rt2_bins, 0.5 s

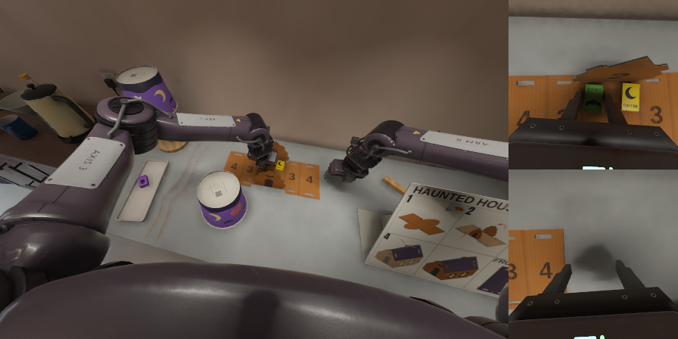R 532 -288 40, 26 -5 -97, -5 -100 3, 80. L 591 9 28, 41 -9 -91, -21 -98 -1, 42. Base. Camera 129 6 615, 58 6 -81, 10 -99 0

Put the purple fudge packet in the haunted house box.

0 128 128 128 128 128 128 70 133 193 170 128 128 128 145 128 128 128
